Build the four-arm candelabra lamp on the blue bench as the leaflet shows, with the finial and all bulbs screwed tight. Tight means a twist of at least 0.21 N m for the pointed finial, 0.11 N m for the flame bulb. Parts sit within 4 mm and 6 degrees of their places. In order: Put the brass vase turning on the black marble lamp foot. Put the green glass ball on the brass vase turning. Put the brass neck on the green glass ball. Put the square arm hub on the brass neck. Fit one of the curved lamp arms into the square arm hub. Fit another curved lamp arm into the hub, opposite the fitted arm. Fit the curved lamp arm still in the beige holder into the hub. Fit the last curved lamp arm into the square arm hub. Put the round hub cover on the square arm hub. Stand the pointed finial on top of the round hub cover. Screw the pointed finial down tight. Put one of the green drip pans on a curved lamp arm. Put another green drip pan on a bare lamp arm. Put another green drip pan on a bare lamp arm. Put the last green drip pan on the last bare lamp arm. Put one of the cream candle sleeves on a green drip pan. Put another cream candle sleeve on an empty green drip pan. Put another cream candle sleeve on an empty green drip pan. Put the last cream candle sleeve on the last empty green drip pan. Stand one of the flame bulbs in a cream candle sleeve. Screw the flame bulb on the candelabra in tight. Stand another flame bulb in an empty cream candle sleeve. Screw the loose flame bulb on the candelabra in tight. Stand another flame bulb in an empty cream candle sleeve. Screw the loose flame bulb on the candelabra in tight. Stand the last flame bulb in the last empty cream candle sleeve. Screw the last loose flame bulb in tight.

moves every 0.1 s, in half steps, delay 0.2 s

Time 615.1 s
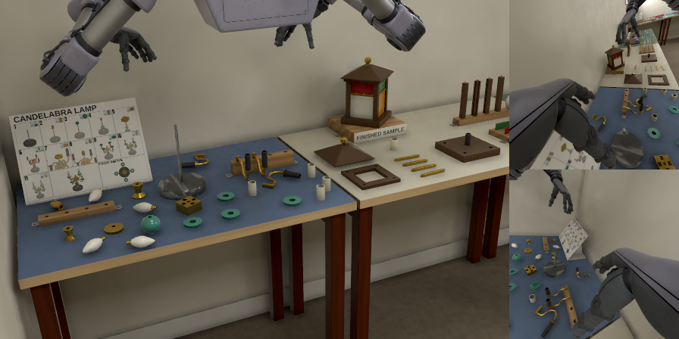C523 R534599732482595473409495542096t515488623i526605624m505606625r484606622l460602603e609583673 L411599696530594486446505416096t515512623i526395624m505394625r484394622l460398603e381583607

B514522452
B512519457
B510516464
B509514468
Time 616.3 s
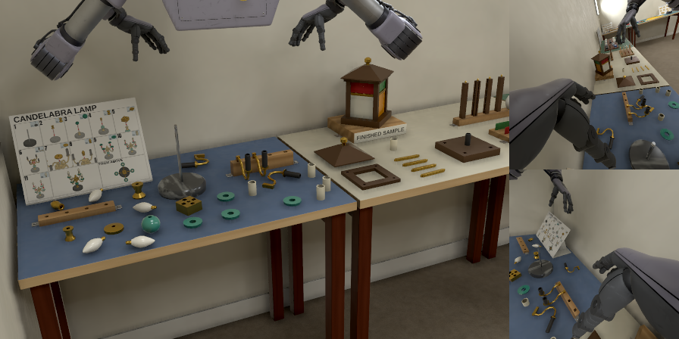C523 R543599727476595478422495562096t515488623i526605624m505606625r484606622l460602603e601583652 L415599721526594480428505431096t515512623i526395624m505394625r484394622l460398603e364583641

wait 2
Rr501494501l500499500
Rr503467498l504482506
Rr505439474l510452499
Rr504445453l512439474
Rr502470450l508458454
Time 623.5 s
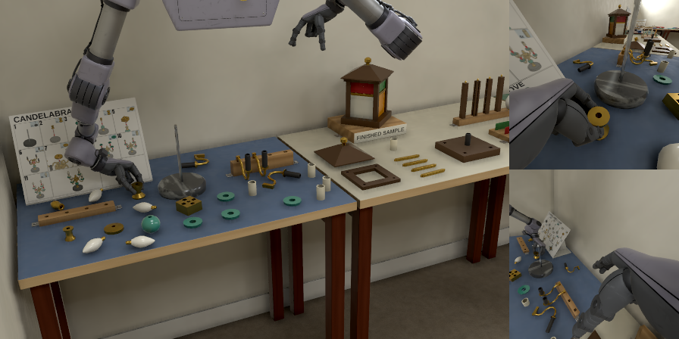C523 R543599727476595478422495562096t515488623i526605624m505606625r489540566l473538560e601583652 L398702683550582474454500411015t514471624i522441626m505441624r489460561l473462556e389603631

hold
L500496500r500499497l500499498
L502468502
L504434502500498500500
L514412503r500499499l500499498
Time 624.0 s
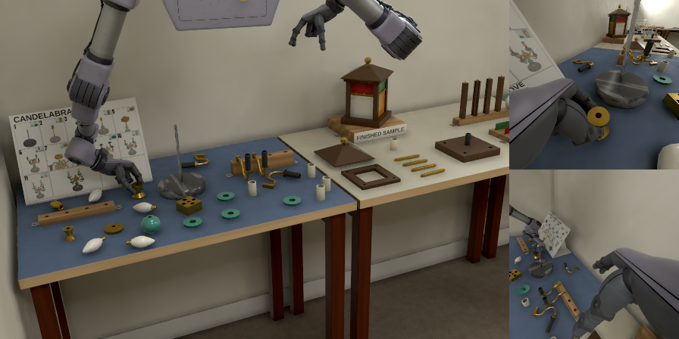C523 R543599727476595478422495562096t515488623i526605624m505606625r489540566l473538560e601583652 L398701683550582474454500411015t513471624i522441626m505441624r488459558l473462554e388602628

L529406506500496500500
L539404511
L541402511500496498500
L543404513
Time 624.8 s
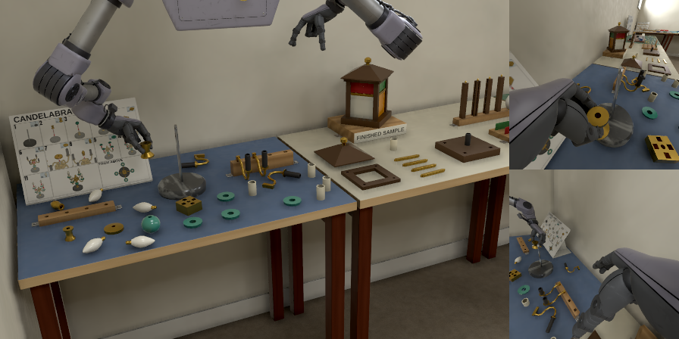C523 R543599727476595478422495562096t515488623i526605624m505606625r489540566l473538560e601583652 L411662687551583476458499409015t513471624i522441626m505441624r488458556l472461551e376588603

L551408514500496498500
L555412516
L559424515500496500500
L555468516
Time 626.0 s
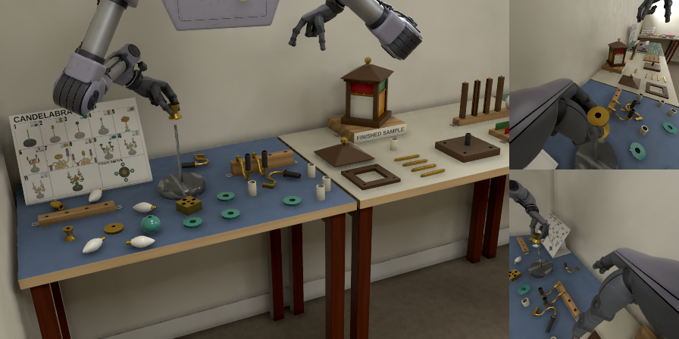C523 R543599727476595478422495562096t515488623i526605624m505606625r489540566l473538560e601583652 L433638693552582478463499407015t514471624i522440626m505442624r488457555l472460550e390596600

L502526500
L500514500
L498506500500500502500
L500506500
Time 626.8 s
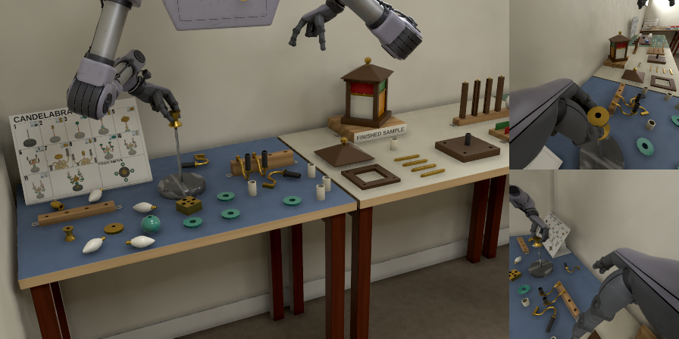C523 R543599727476595478422495562096t515488623i526605624m505606625r489540566l473538560e601583652 L433645693547586481463500407015t514471624i522441626m505442624r488457555l472460550e399600600

L500510502
L500508502
L500504500
hold
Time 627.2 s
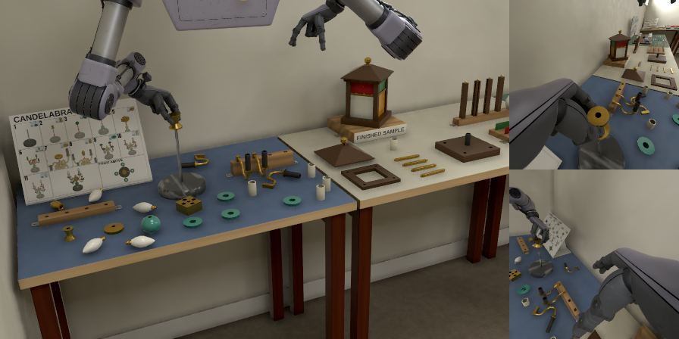C523 R543599727476595478422495562096t515488623i526605624m505606625r489540566l473538560e601583652 L433647694547586481463500407015t515471624i522441626m505442624r488457555l472460550e400600600

hold
hold
L500542500
L500586500
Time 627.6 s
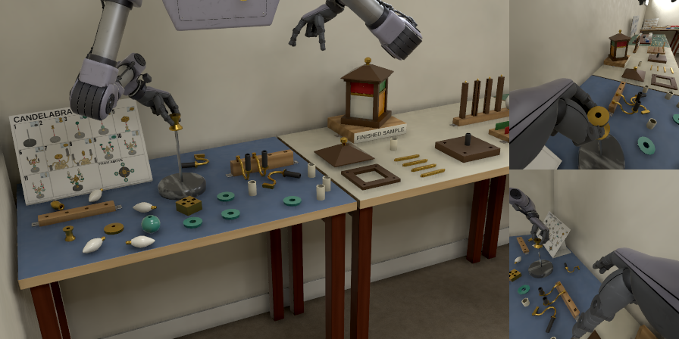C523 R543599727476595478422495562096t515488623i526605624m505606625r489540566l473538560e601583652 L433647693547586481463500407015t515471624i522441626m505442624r488457555l472460550e400600600

L502608500
L498606502502500502500
L500606502
L500606500
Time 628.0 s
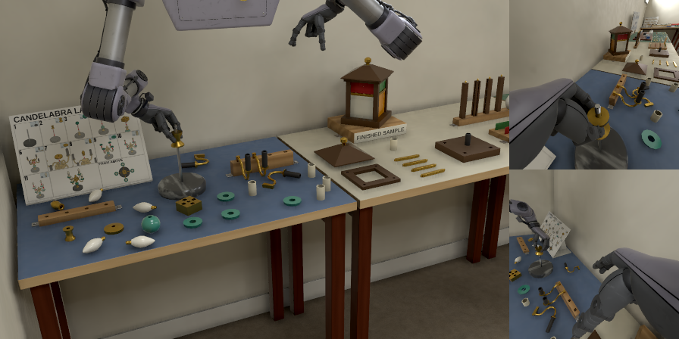C523 R543599727476595478422495562096t515488623i526605624m505606625r489540566l473538560e601583652 L433667694547586481462500407015t515471624i521441626m505442624r488457555l472460550e407604604

L500606500
L500598500
L500570500
L500536502
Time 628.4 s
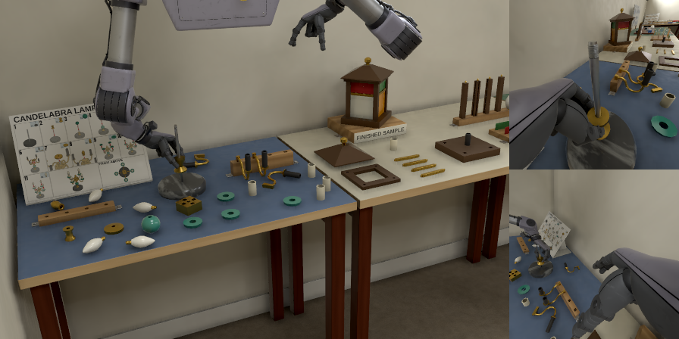C523 R543599727476595478422495562096t515488623i526605624m505606625r489540566l473538560e601583652 L433690693547586481462500407015t515471624i522441626m505442624r488457555l472460550e412608612

hold
L500502500500500502500
L500500500
hold
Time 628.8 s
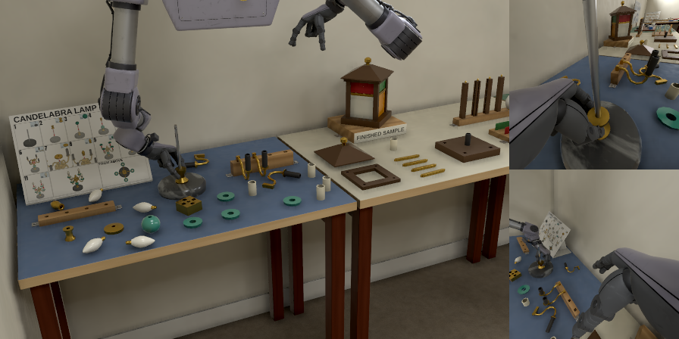C523 R543599727476595478422495562096t515488623i526605624m505606625r489540566l473538560e601583652 L433694694546587482463500407015t515471624i521441626m505442624r488457555l472460550e413609615

Lt502485496i499512496m500500501
Lt501495499i500504499m500500501
Lt500501500i500499500m500499500
hold
Li500499500m500498500
Lt500501500m500498500
Lt500503500i500497500m500497500
Lt501506499i501492499m500493500r500501503l500501503
Lt500508500i501488499m500489501r500503506l501502505
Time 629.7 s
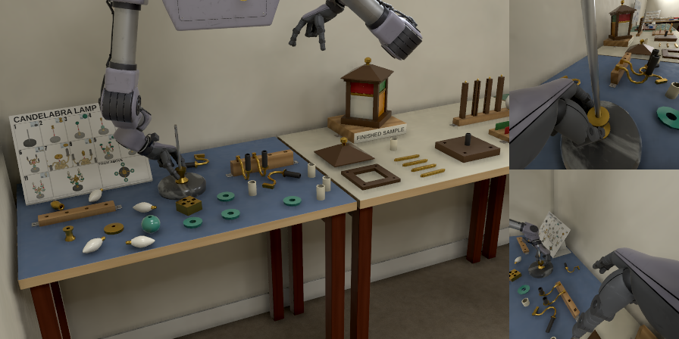C523 R543599727476595478422495562096t515488623i526605624m505606625r489540566l473538560e601583652 L433694694546587481462500407020t515474625i522438626m505439624r488457555l472460550e413609615

Lt500509500i501487500m500487501r500502507l501503506
L492498503500502500500t500510500i501488500m500487501r500502506l500502505
L461492513500508500500t500511500i501490500m500488500r500500505l500500504
L425484520500514498500t500511500i501490500m500489500r500500503
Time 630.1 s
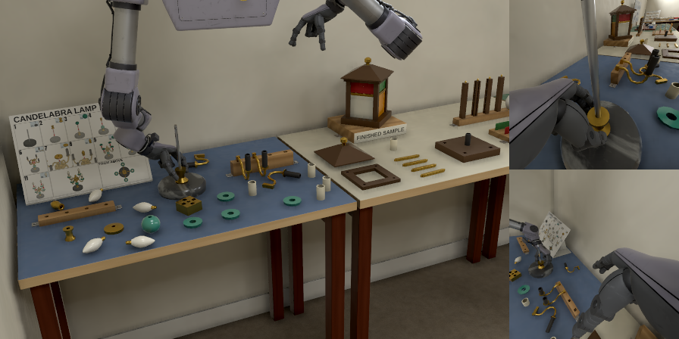C523 R543599727476595478422495562096t515488623i526605624m505606625r489540566l473538560e601583652 L432694694546587481462500407045t515484624i523424626m505425625r489460563l473463557e413609615

L414480499498522498500t500511500i501490500m500489500
L419480464498526498500t500506500m500493500r500500501l500500501
L444482430498528498500t500502500
L467484412496528496500
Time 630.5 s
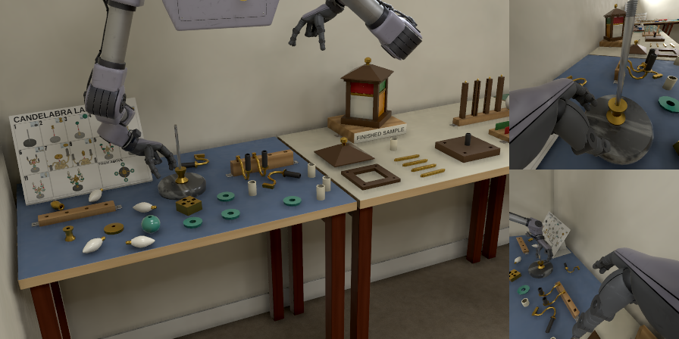C523 R543599727476595478422495562096t515488623i526605624m505606625r489540566l473538560e601583652 L416691692543586474449500414070t515497625i524412626m505411626r489460566l473462559e398606620

L484486401496530496500
L494486402498528496500
L500488400498528498500
L506490399496528498500
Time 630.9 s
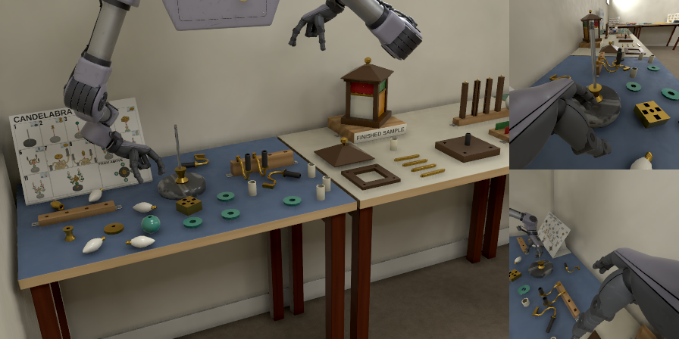C523 R543599727476595478422495562096t515488623i526605624m505606625r489540566l473538560e601583652 L412687672539585464432500426071t515496625i524411626m505411625r489460566l473462559e390600610

L510492401496530496500
L512494401498528496500
L516496398498528496500
L518500398496530496500
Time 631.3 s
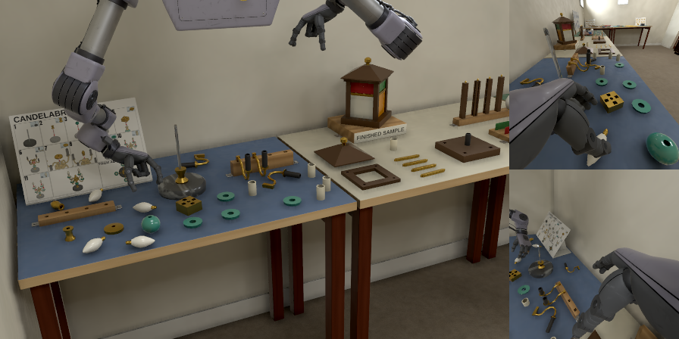C523 R543599727476595478422495562096t515488623i526605624m505606625r489540566l473538560e601583652 L413685651531584456419500442071t515496625i524411626m505411625r489460566l473462559e389595599

L521510404496530498500
L521518414496528498500
L514514445498518498500
L504504480
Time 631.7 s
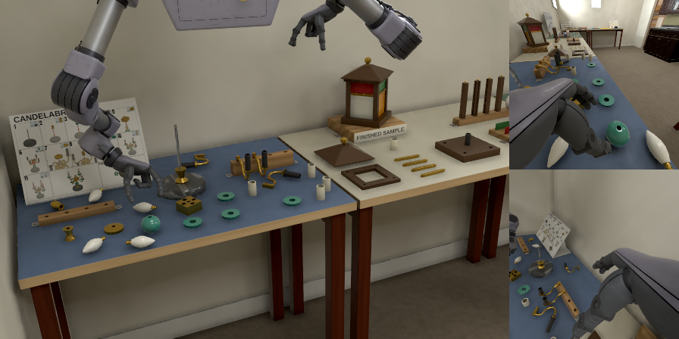C523 R543599727476595477422495562096t515488623i526605624m505606625r489540566l473538560e601583652 L417687630523582448408500460071t515496625i524411626m505411625r489460566l473462559e395594591

hold
hold
L505534492
L509562481
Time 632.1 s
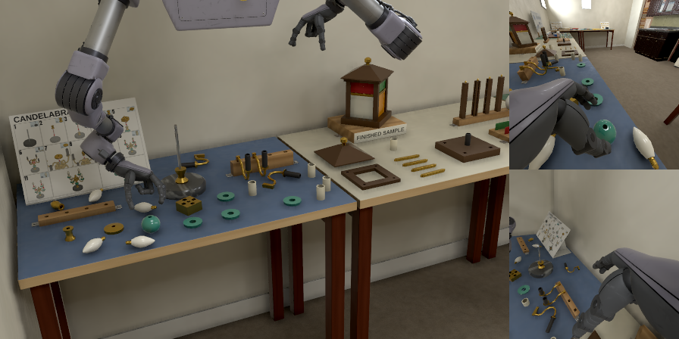C523 R543599727476595478422495562096t515488623i526605624m505606625r489540566l473538560e601583652 L418687628521582447407500463071t515496625i524411626m505411625r489460566l473462559e396594590

L513564481498498500500
L507546487
L503532492
L504518494
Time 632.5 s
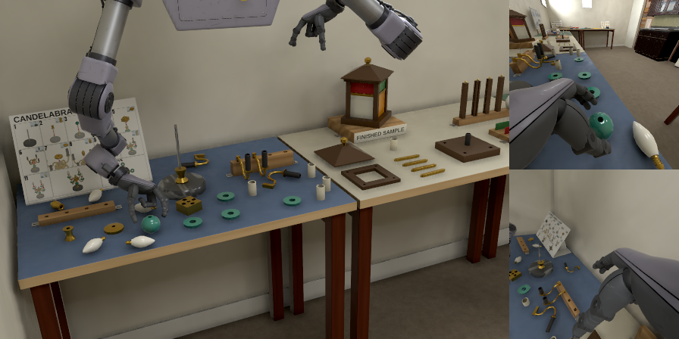C523 R543599727476595478422495562096t515488623i526605624m505606625r489540566l473538560e601583652 L420700624522582446408500462071t515496625i524411626m505411625r489460566l473462559e402599596

L500508496
hold
hold
L500500500
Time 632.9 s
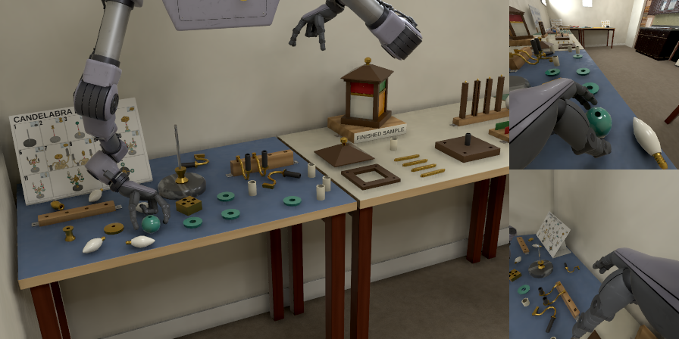C523 R543599727476595478422495562096t515488623i526605624m505606625r489540566l473538560e601583652 L420702623522582447407500462071t515496625i524411626m505411625r489460566l473462559e403600597

Lt500499500i500501500m500502500
Lt500495500i500504500m500505500
Lt500492500i499507500m500508500
Lt500489500i499510500m500510500
Lt500489500i499511500m500511500
Lt500490500i499511500m500505500
Lt500501500i500505500m500505500
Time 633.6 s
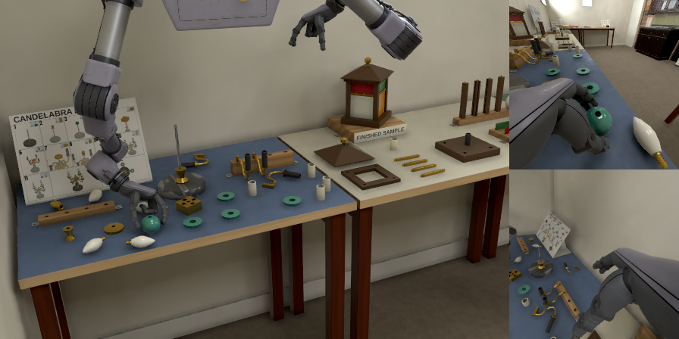C523 R543599727476595478422495562096t515488623i526605624m505606625r489540566l473538560e601583652 L420702623522582447407500462052t515487625i524420626m505420626r489460566l473462559e403600597

Lt500497499i500502499m500503499
Lt501486498i500506499m500507498r500500497l500500498
Lt502474495i499510498m500510497
Lt502474495i499512498m500511497r500500497l500500497
Lt502473494i499514497m500514496r500500497
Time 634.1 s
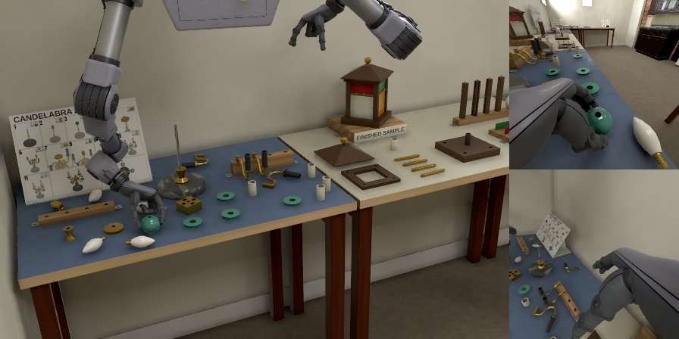C523 R543599727476595478422495562096t515488623i526605624m505606625r489540566l473538560e601583652 L420702623522582447407500462046t515485624i523424625m505425625r489460565l473462559e403600597

Lr500500497l500500498
Lr500500497l500500498
Lt503473494r500500497l500500498
L500494502
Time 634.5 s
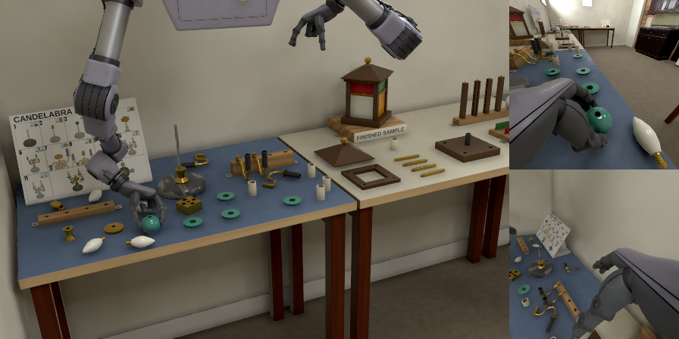C523 R543599727476595478422495562096t515488623i526605624m505606625r489540566l473538560e601583652 L420702623522582447408500462044t514484624i523425625m505425625r489460560l473462555e403600597

L501460510500496500500r500499497l500499498
L502424520500490500500
L505412538500482500500
L510416557500476498500r500499499l500499498
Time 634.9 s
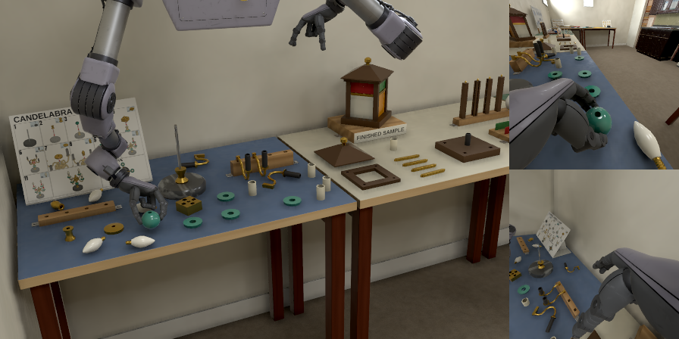C523 R543599727476595478422495562096t515488623i526605624m505606625r489540566l473538560e601583652 L420694625523582447409499459044t514484624i523425625m505425625r488459557l473461553e400596592

L514422573500474498500
L512428573500474498500
L514430575500474498500
L514434575500474500500
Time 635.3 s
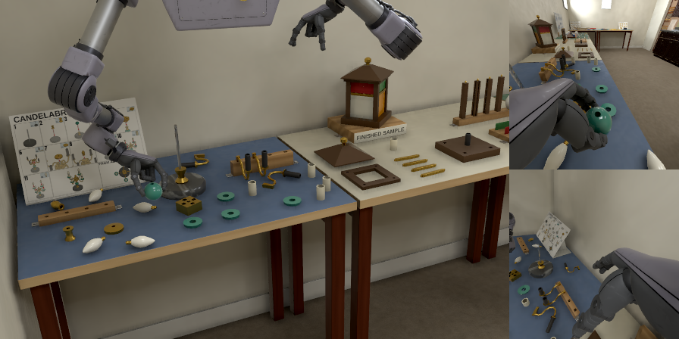C523 R543599727476595478422495562096t515488623i526605624m505606625r489540566l473538560e601583652 L423675641533582453419500442044t514484624i523425625m505425625r488458556l472460551e391589588

L514434579500474500500
L514434579500474500500
L514434579500474498500
L514436579500474498500
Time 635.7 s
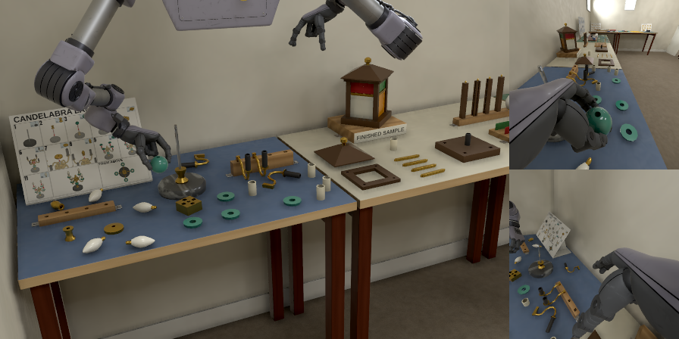C523 R543599727476595478422495562096t515488623i526605624m505606625r489540566l473538560e601583652 L426663656540582459429499429044t514484624i523425625m505425625r488458556l472460551e384586589

L514436579500474500500
L514438579500474500500
L516440581500474500500
L516442583500474500500
